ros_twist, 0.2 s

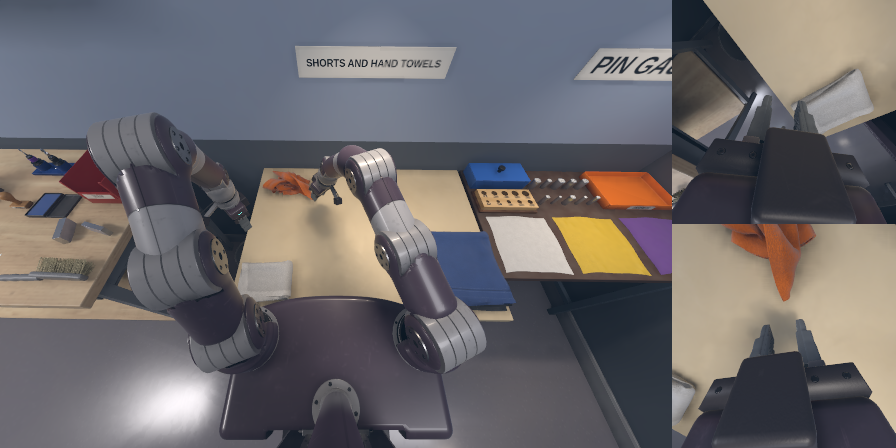R 599 73 892, 27 27 -92, 71 -70 0, 34. L 418 315 962, 2 0 -100, -71 -71 -2, 34. Base. Head 0 58. Camera 10 2 1606, 53 0 -85, 0 -100 0

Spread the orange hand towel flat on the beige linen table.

right_twist: {linear: {x: 0.007, y: 0.000, z: -0.005}, angular: {x: 0.00, y: 0.00, z: 0.00}}
right_gripper: {position: 0.034}
left_twist: {linear: {x: 0.008, y: 0.000, z: -0.004}, angular: {x: 0.00, y: 0.00, z: 0.00}}
left_gripper: {position: 0.034}
cmd_vel: {linear: {x: -0.002, y: 0.000}, angular: {z: 0.00}}
head: {pan: 0.00, tilt: 0.00}
